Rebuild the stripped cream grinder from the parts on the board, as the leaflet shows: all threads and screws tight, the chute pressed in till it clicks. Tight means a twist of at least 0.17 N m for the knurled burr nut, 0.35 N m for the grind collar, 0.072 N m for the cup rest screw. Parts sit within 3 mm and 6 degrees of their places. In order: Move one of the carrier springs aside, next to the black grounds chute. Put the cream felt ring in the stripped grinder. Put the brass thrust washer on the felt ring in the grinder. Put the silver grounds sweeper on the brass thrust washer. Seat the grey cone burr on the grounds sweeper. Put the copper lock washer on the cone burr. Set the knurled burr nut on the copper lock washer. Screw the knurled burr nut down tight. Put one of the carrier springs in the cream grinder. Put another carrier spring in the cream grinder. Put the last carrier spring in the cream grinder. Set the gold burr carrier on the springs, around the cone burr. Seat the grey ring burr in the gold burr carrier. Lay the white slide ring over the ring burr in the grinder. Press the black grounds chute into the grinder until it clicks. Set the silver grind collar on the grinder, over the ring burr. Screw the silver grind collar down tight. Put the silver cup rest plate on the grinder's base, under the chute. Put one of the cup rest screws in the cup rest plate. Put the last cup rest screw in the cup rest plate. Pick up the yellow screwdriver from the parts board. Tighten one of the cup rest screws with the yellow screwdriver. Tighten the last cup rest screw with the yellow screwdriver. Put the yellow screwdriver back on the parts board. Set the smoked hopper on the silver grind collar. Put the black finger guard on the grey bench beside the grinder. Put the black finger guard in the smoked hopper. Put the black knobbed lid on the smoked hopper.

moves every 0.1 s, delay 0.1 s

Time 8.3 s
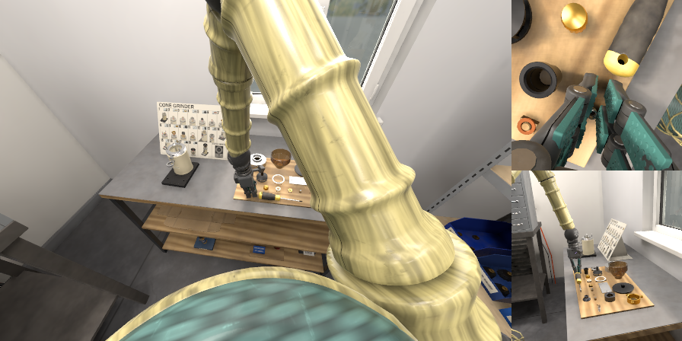C545 R496660370519598501503500400011e495491325

hold
R500501500
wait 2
R500500500
R500500500500500500509
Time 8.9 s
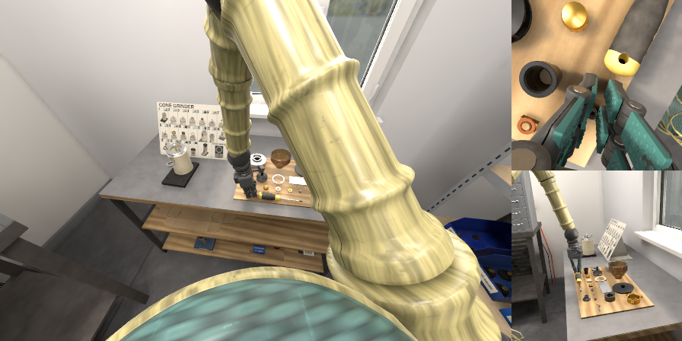C545 R496660370518598501503500400011e495492325

hold
hold
hold
R500499500
R500494500
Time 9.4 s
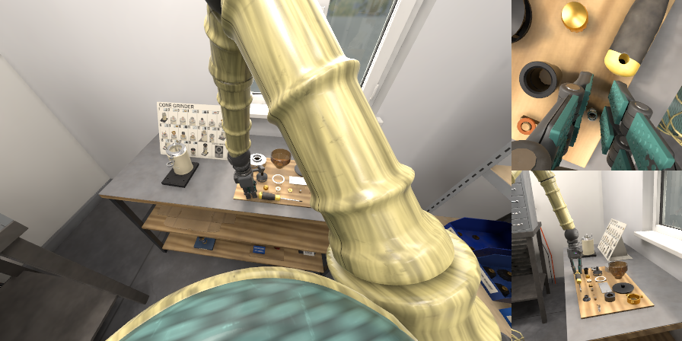C545 R496660370518598501503500400020e495492325

R500487500
R501476500
R504468500500497500506e519477485
R514472503499481502500
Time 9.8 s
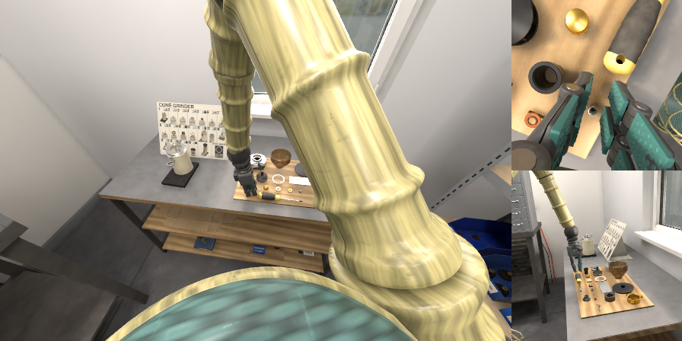C545 R496653370518598501504500400020e500485320

R524482507499464505513
R529490509498456506500
R530492509497455505506
R528494507497456504500e579497520
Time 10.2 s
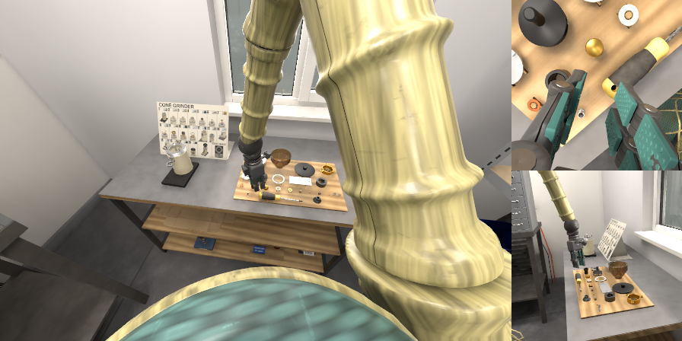C545 R506645373509599506554500416037e527478325

R526497507496458503500e581504520
R526501507496459502506e579512520
R526505507495460502500e577519519
R526510507496468501500e561522518
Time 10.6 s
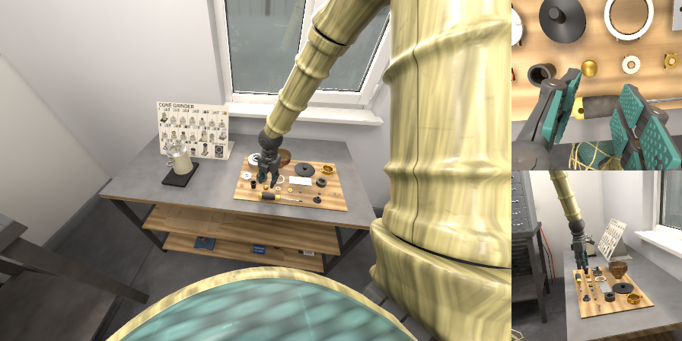C545 R516644376502600504591500458046e554480332

R525518507498484500500e533520515
R521521505e511515513
R513517503e501510509
R506510501
